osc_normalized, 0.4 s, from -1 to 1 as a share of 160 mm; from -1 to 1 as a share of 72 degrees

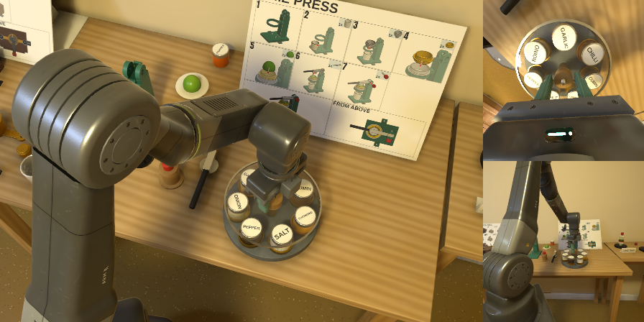R 460 226 90, 0 0 -100, 86 50 -1, 43. Base. Camera 296 -161 957, 12 48 -87, 97 -26 0

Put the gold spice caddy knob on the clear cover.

[-0.054, 0.033, 0.220, 0.000, 0.000, 0.000, 0.08, 0.000, 0.000, 0.000]
